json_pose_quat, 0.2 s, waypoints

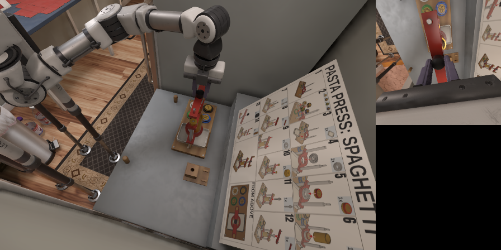R 787 160 324, 0 0 -100, 100 7 0, 27. Camera 834 -251 753, -10 54 -84, 96 27 6
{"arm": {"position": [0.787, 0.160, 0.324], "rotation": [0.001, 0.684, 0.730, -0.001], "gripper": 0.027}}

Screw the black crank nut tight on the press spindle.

{"arm": {"position": [0.787, 0.160, 0.323], "rotation": [0.002, 0.844, 0.536, 0.002], "gripper": 0.016}}
